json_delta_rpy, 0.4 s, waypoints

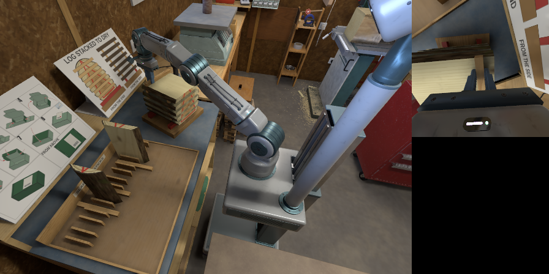R 677 -317 259, -1 1 -100, 93 -36 -1, 17. Base. Camera 173 547 844, 14 -66 -73, -97 -23 2

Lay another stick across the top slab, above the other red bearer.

{"arm": {"position": {"x": -0.1, "y": 0.7, "z": -2.7}, "grip": 0.31}, "base": {"forward": 0.2, "left": 0.0, "turn_left": 0.0}}
